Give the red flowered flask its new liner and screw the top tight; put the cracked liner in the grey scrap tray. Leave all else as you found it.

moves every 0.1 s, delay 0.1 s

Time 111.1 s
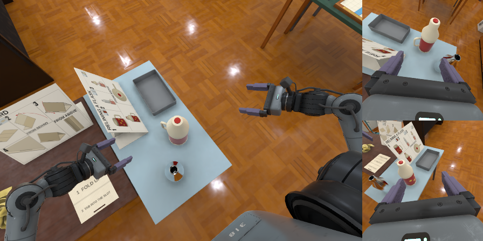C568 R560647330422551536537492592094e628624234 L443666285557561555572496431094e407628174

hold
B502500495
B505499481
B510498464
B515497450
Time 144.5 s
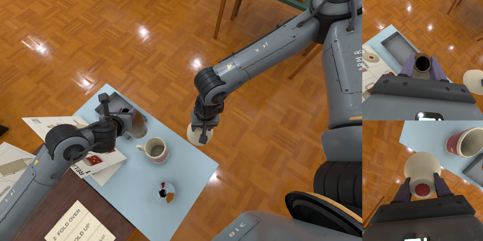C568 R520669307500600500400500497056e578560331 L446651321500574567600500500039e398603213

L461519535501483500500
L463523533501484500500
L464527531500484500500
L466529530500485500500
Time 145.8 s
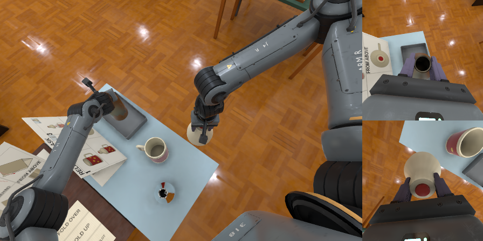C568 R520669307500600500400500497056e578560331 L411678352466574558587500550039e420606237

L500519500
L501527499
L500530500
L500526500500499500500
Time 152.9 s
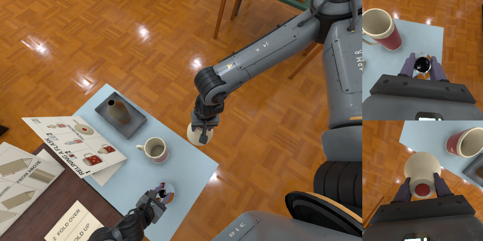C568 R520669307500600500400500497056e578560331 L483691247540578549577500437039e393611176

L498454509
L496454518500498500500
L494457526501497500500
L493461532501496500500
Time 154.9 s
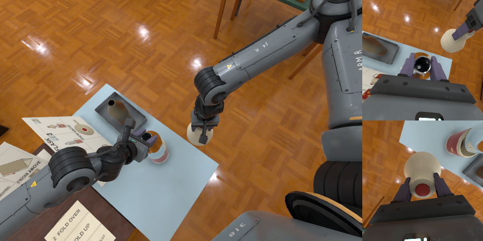C568 R520669307500600500400500497056e578560331 L470653297531577556588500452039e391588210

L498515506
L499518501
L499524500
L500532499
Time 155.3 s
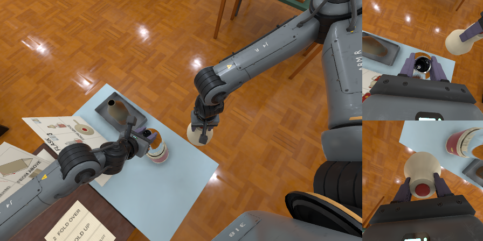C568 R520669307500600500400500497056e578560331 L470660299530577556588500453039e392591212

L500538499
L500542499
L500543499
L500542499
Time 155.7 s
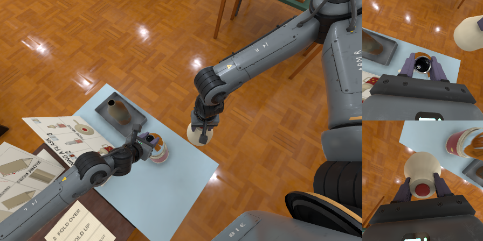C568 R520669307500600500400500497056e578560331 L470678299530577556588500453039e395600210

L500535500
L500526500
L500517500
L500512499
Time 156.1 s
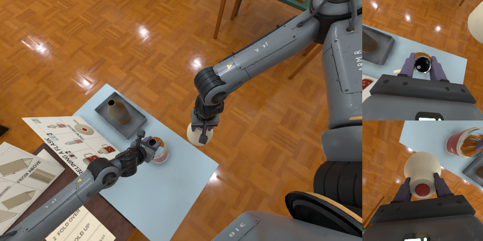C568 R520669307500600500400500497056e578560331 L470692299530577556588500453039e399608210

L500506500
hold
L499501500
hold
L500501500500500500515
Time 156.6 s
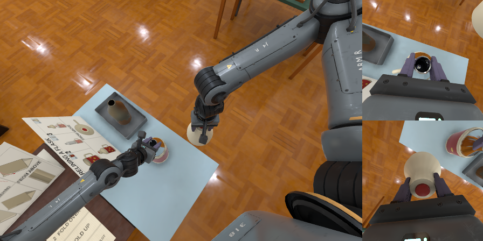C568 R520669307500600500400500497056e578560331 L470694299530577556588500453039e400609210

hold
hold
L500501500
L499499499
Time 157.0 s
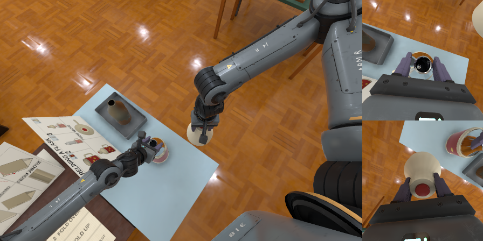C568 R520669307500600500400500497056e578560331 L470694299530577556588500453054e400609210

L496490492
L492480485500500500486e485485487
L486475481500501500500
R498500500 L482479481500504500500
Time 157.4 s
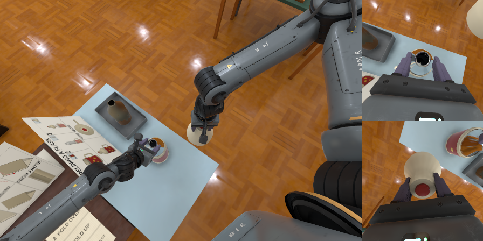C568 R520669307500600500400500497056e578560331 L467689295530577556588500452054e397606207

R489500498 L477499489500510500500
R478499495 L471521499500516500500
R465498493 L463535505500522500500
R456498491 L459543506500525500500
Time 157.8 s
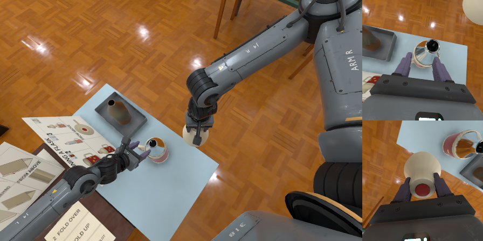C568 R514669306500600500400500497056e572560332 L456691291540577549578500437053e392601201

R453498489500500501500 L459544507500525500500
R454497490 L462542506500523499500e521506539
R454497490 L468533505500519499500
R453498489e456500489 L476522504500513501500
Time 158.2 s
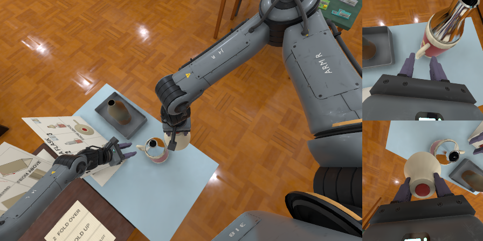C568 R493668301499600500400499497056e552561331 L439710294556577532550500413040e398603214

R452498489e456501486 L487512501500507501500
R454498490e460503485
R463498491e468502486 L499501500
R474499494
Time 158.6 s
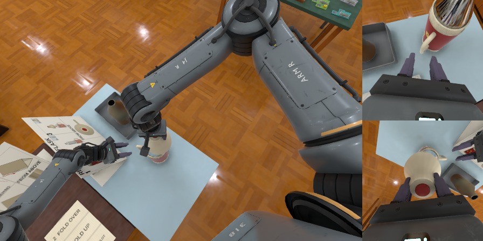C568 R473667297499600500400499497056e533562325 L434714295558577527541500409040e404605221

R487499497
R496499499
hold
hold
R499508501500499500500 L505507503
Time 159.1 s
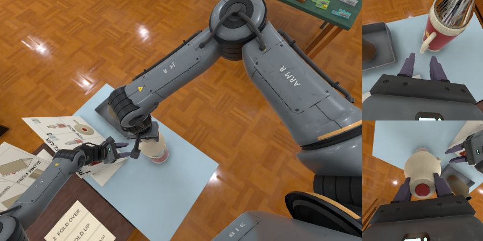C568 R468667296499600500400499497056e527562322 L434714295558577527542500409040e404605221

R499517501500497500500 L511515506
R500521500500493500500 L516520507500501500500
R500521500500489501500 L516521507
R500522500500487500500 L515521508
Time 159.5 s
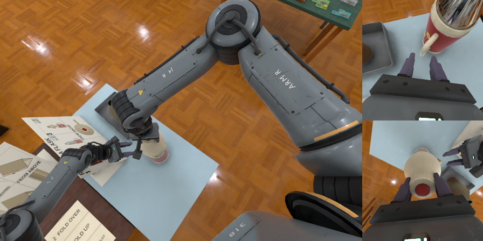C568 R467673296499600500400499491056e526566321 L438720297558577526541500409040e410609225

R500522501500487500500 L514520507
R500520500500488500500 L513517506
R500516500500490500500 L511514505
R499509499 L506508503
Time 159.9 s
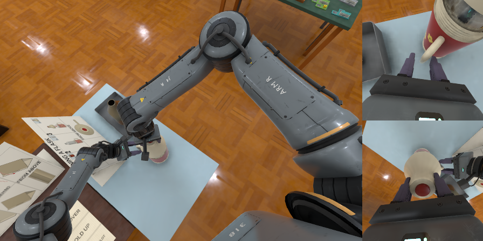C568 R467683296499600500404499472056e523570320 L444728300558577526541500409040e421617229

hold
hold
R500499500500499500500 L499500500500500500460
hold
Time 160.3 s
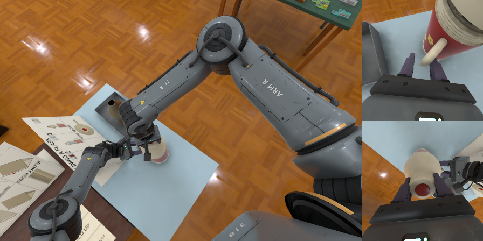C568 R467685296499600499405499468056e523572319 L446731301558577526541500409040e425619230

hold
hold
hold
hold
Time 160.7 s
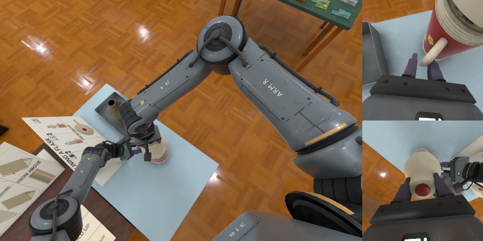C568 R467685296499600499406499467056e523571319 L446731301558577526541500409022e425619230

hold
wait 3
R497504501500500497500
R494508501499500495500
R495507500
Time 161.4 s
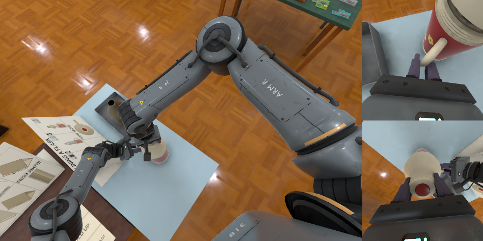C568 R467686296501600499405501467056e521572318 L446731301558577526541500409018e425619230

R499505500500500499500
R502503500
R503502499
R505501500
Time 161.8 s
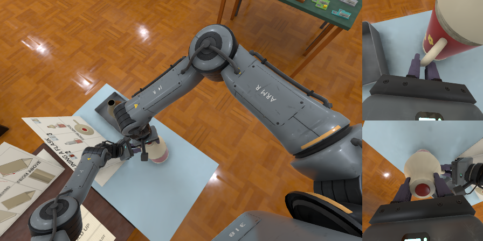C568 R466688296504600499406503467056e519574317 L446731301558577526541500409018e425619230

R505501500500500501500
R504502499500500503500
R503503499500500503500
R500504499500500502500
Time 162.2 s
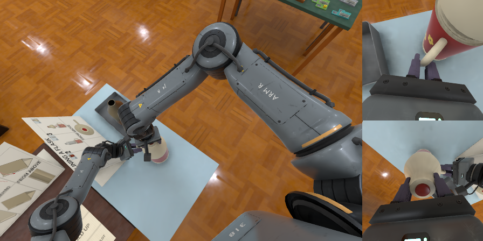C568 R468689296500600500405500467056e522574319 L446731301558577526541500409018e425619230

R498503500
R498502500
hold
hold
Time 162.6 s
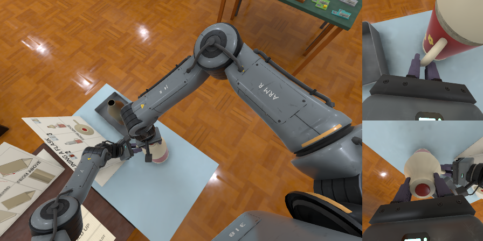C568 R467690296500600500405500467056e521575318 L446731301558577526541500409018e425619230

R499502500499516501500
R499502500499534501500
R499502500499546501500
R498502500499554501500
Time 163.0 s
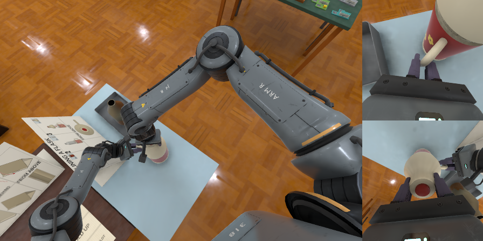C568 R468690296500600500400500500056e523577319 L446731301558577526541500409018e425619230

R498502500500558501500
R498502500500559501500
R499502501500559501500
R499502501500559501500
